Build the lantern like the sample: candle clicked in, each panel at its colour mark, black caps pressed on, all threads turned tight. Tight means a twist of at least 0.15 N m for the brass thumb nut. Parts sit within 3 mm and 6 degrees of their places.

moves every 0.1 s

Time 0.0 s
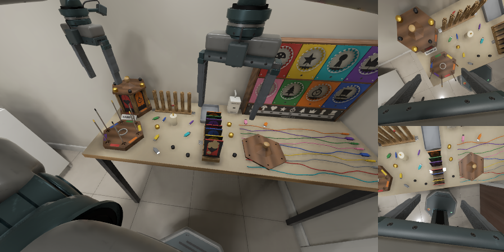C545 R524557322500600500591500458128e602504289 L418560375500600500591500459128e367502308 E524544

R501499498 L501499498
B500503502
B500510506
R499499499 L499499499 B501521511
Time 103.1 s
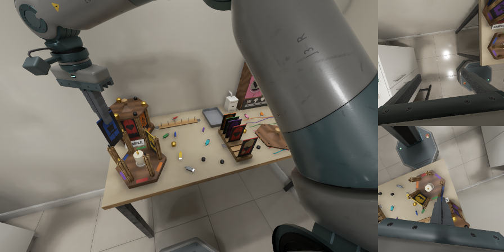C542 R432573334500600500404500526001e514486319 L343561291500600500597500526128e346503206 E484542

R502542500
R501551500
R501555499
R501551499
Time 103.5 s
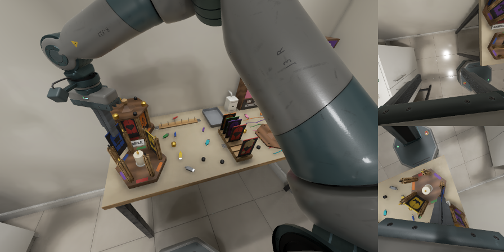C542 R432590334500600500404500526001e512491322 L343561291500600500597500526128e346503206 E484542

R502542499
R502531499
R501521499
R501514499
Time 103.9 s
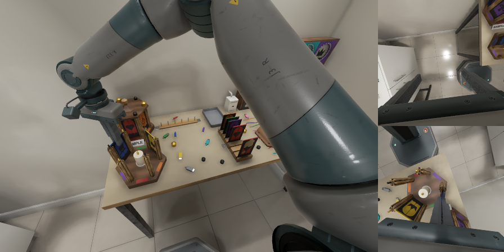C542 R432600334500600500404500526001e510496325 L343561291500600500597500526128e346503206 E484542

hold
hold
hold
R502501500500500500512
hold
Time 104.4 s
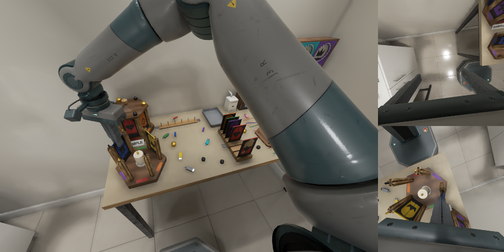C542 R432601334500600500404500526003e509497325 L343561291500600500597500526128e346503206 E484542

hold
R501499499
R501496499
R501484499
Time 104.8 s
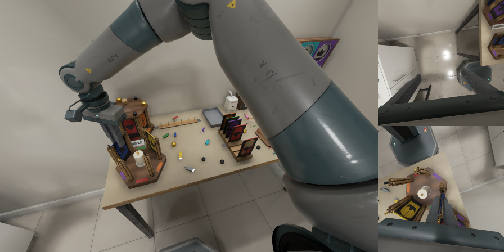C542 R432601334500600500404500526013e509497325 L343561291500600500597500526128e346503206 E484542

R502469499
R505451500500498500500
R510441501500496500500
R523447503500489500500
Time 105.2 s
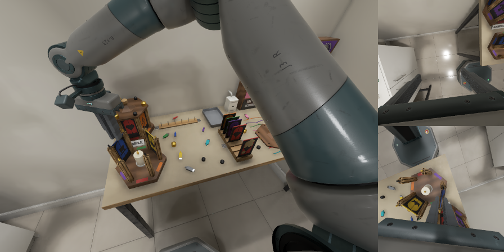C542 R433589335500600500403500525013e513492323 L343561291500600500597500526128e346503206 E484542

R537462506500483500500e538482505
R547480508500478500500
R552492510500476500500
R554500510499475500500
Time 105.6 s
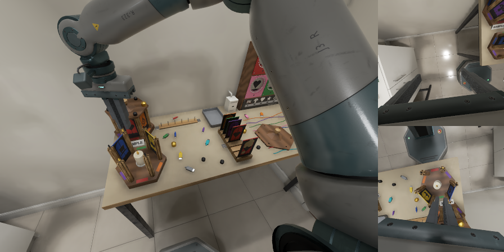C542 R446580337500600501400500504013e527487325 L343561291500600500597500526128e346503206 E484542

R554504510499475499500
R554505510500475499500
R554505509500474499500
R554505509500474500500
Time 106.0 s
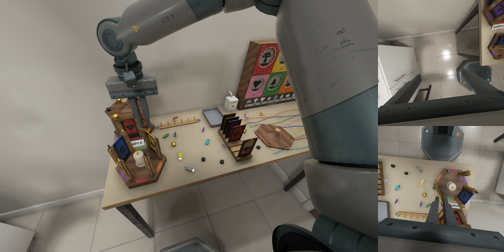C542 R462582340500600500403500476013e543488331 L343561291500600500597500526128e346503206 E484542

R554505510500474500500
R554506510500475500500e551512510
R554506510500475500500e551513508
R554506509500475499500e551514506
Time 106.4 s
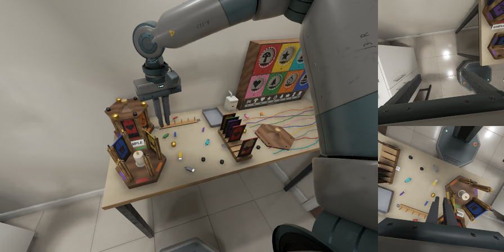C542 R479584343500600500413500450013e561491334 L343561291500600500597500526128e346503206 E484542

R554505510500475499500e551516505
R554505510500475500500e552517503
R554505510500475500500
R554506509500474500500
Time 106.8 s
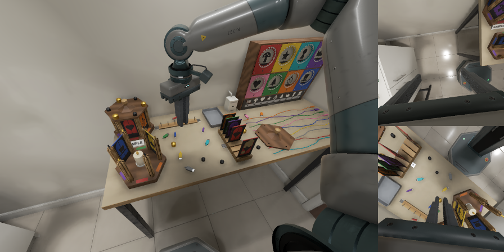C542 R496585346500600500431500428013e578497335 L343561291500600500597500526128e346503206 E484542

R554506509500474499500
R554506510500475499500
R554506510500475499500e549522492
R554505510500475500500e549522489
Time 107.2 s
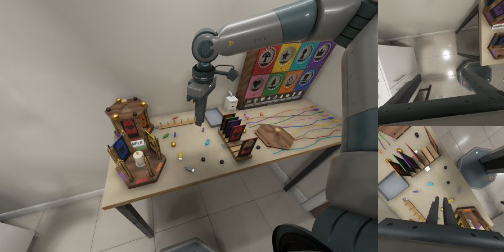C542 R513588349500600500454500411013e595504333 L343561291500600500597500526128e345503206 E484542

R554505509500474500500e548522487
R554505510500474500500e547523485
R554506509500475499500
R554506510500475499500
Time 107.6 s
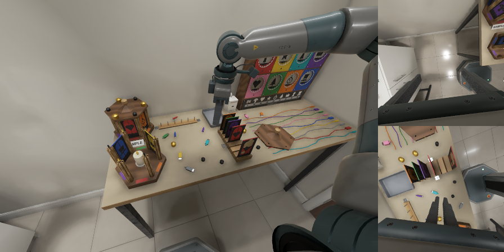C542 R530589352499600500480500402013e611511328 L342561291500600500597500526128e345503206 E484542

R554506510500475499500
R554506510500475500500
R553506509500475500500e536523479
R546505508500478500500
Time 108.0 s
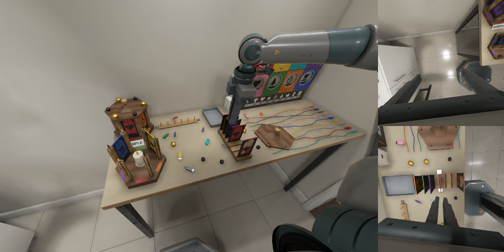C542 R546591356499600500508500400013e625519321 L342561291500600500597500526128e345503206 E484542

R538504506500482499500
R525502504500488499500
hold
hold
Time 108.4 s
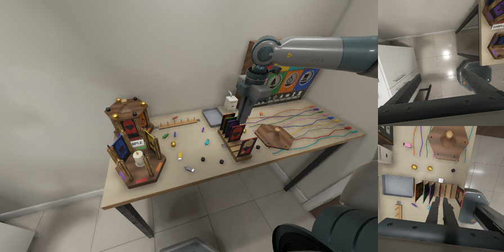C542 R556593357500600500524500403013e631523316 L342561291500600500597500526128e345503206 E484542

hold
hold
hold
R500506500500499500500
R500514501500498500500
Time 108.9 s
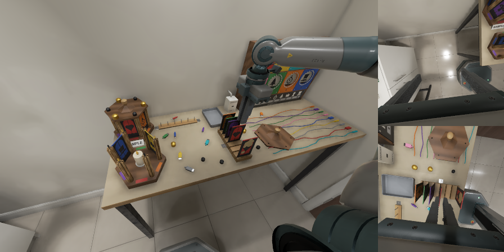C542 R556593358500600500525500403013e631524316 L342561291500600500597500526128e345503206 E484542

R500523501500497500500
R501528501
R501526500
R501522499
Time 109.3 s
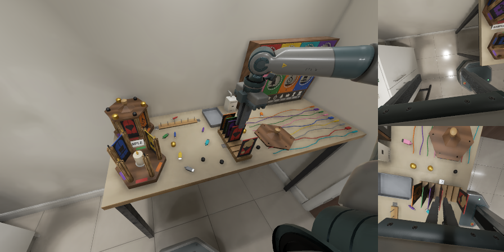C542 R556601358500600500527499404013e631527318 L342561291500600500597500526128e345503206 E484542

R500515499
R500510499
R500505499
hold
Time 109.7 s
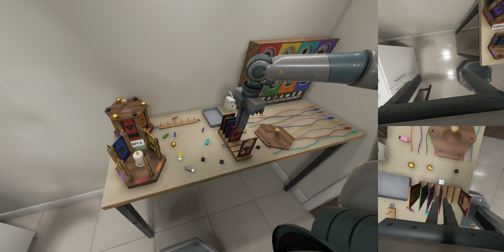C542 R556605358500600500527500404013e631529318 L342561291500600500597500526128e345503206 E484542

hold
R501500499500500500487
hold
hold
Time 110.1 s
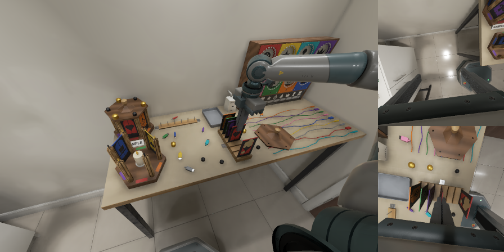C542 R556605358500600500527500404001e631529318 L342561291500600500597500526128e345503206 E484542

R501500497500500500500
hold
hold
hold
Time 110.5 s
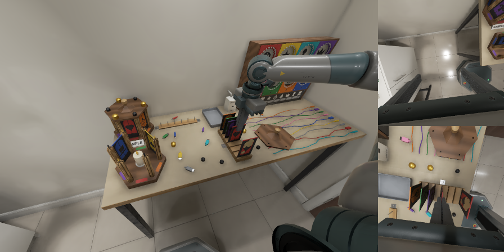C542 R556605358500600502526502404001e631529318 L342561291500600500597500526128e345503206 E484542

R501485497e496490500
R501469497
R498449496
R492439494
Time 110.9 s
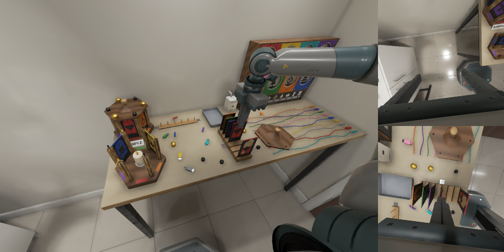C542 R556598358500600501527501404001e631526317 L342561291500600500597500526128e345503206 E484542

R477442488e481468505
R462452482e471464511
R448464476e462463517
R441472472e456464519
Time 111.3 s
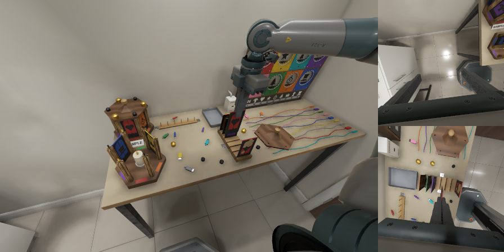C542 R546582354500600501527501404001e624515319 L342561291500600500597500526128e345503206 E484542

R438477470e451466520
R437479469e448466518
R437479469e446467516
R436479469499501501500e443467514
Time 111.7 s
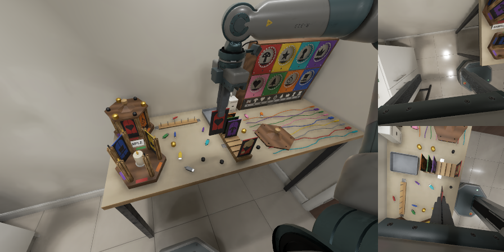C542 R526574345501600501527500404001e608504325 L342561291500600500597500526128e345503206 E484542

R437479469e441469512
R436480470e439470509
R437480469
R437480469
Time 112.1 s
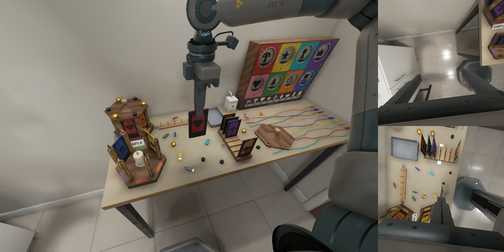C542 R505568336501600500526500403001e589493329 L342561291500600500597500526128e346503206 E484542

R437479469
R437479470e435476496
R437480470
R437480469
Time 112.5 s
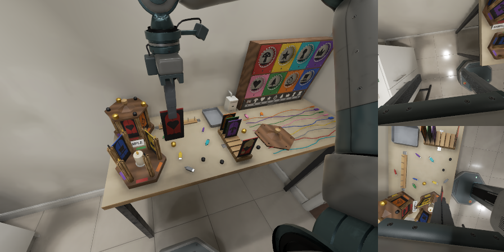C542 R485562327501600500526500403001e569485328 L343561291500600500597500526128e346503206 E484542

R436481469
R437482469e434486486
R440490471500501501500
R445498474
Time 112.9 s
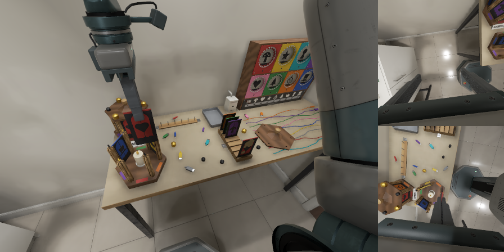C542 R464556318501600500526500403001e548480325 L343561291500600500597500526128e346503206 E484542

R460510480
R476518487
R490516494
hold
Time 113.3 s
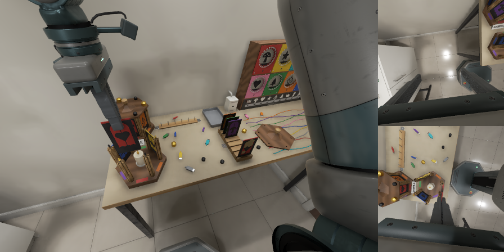C542 R454560313500600500525500403001e538481324 L343561291500600500597500526128e346503206 E484542

hold
hold
hold
hold
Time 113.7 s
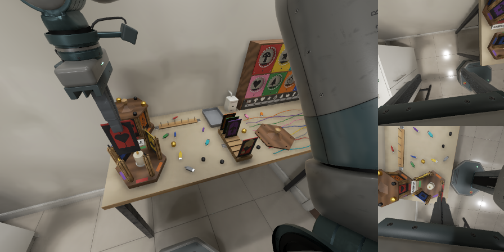C542 R453561313500600500525500403001e537482324 L343561291500600500597500526128e346503206 E484542

R501507499
R502513499
R502517498
R502516499
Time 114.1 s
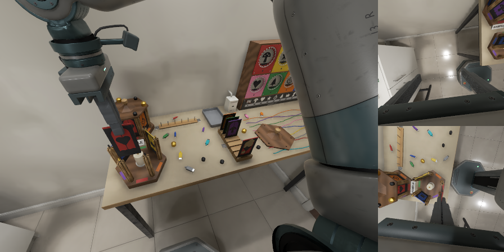C542 R453564313500600500525500403001e537483325 L343561291500600500597500526128e346503206 E484542

R502516499e494504502
R501516499
R501514499
R501511499
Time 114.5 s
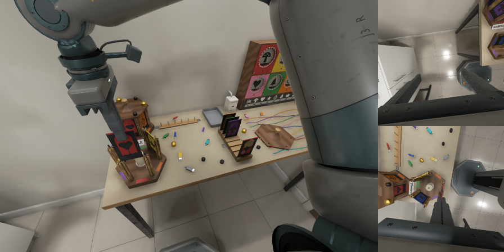C542 R453570313500600500525500403001e536484326 L343561291500600500597500526128e346503206 E484542

R502507499
hold
hold
hold
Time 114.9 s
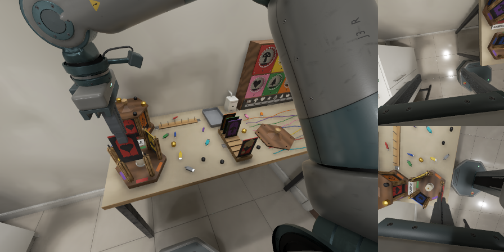C542 R453572313500600500525500403001e535484326 L343561291500600500597500526128e346503206 E484542

hold
R501511500
R501525500
R501542500
R501552500
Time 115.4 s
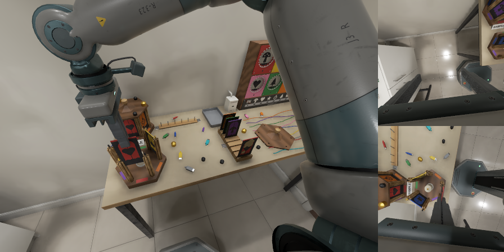C542 R453578313500600500525500403001e534487328 L343561291500600500597500526128e346503206 E484542

R501555499e482521512
R501552499
R502542499
R502532499
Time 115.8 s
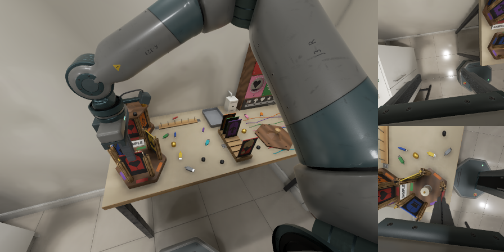C542 R453595313500600500525500403001e529494332 L343561291500600500597500526128e346503206 E484542

R502521499
R501514499
hold
hold
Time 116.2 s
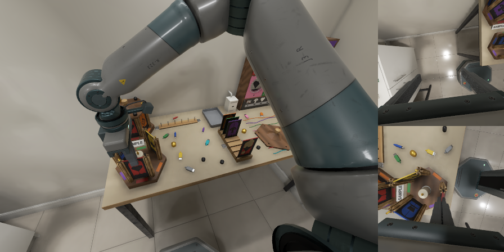C542 R453601313500600500525500403001e527496333 L343561291500600500597500526128e346503206 E484542

R502502499
hold
hold
R502502499500500500512
hold
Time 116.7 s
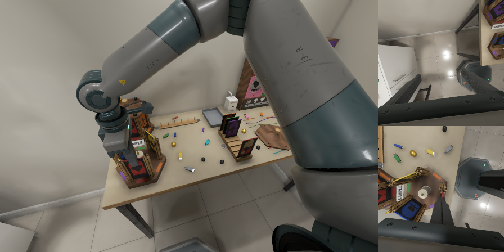C542 R453601313500600500525500403006e527496333 L343561291500600500597500526128e346503206 E484542

hold
R501499500
R501496500
R501484499
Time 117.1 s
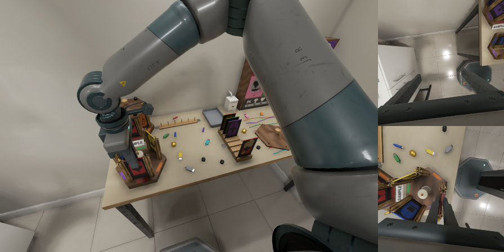C542 R453602313500600500525500403013e527496333 L343561291500600500597500526128e346503206 E484542

R501470500
R503453500
R507444502e521478489
R521448510e533480493
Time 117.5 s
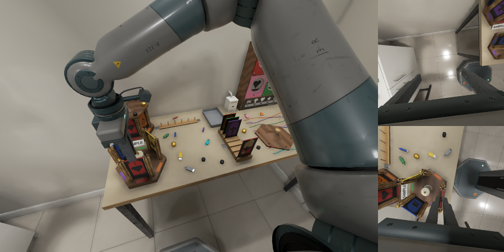C542 R454590313500600500525500403013e532491331 L343561291500600500597500526128e346503206 E484542

R537461519e545487500
R550479526e555496507
R558494531e559504511
R561503532e561510512
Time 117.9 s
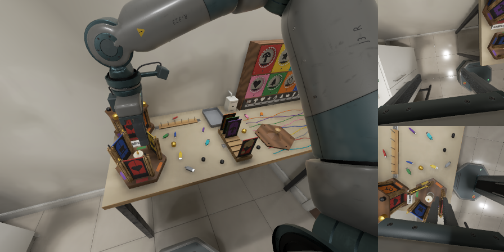C542 R467580321499600500525500403013e548488331 L343561291500600500597500526128e346503206 E484542

R562507532e561513510
R563508532e562515508
R563508533e562517505
R563508533e562518502
